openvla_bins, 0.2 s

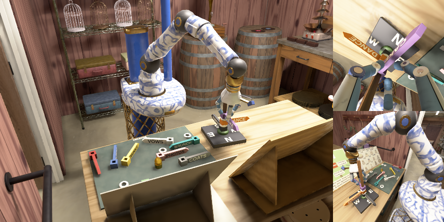R 279 16 1161, 2 73 68, -93 26 -25, 31, tips 0 -18 149, 16 12 148, -28 16 147. Base. Camera 731, -4 -88 -48

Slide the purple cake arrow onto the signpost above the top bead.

109 123 115 134 135 134 96 128 116 126 136 131 127 121 133 128 128 128 128
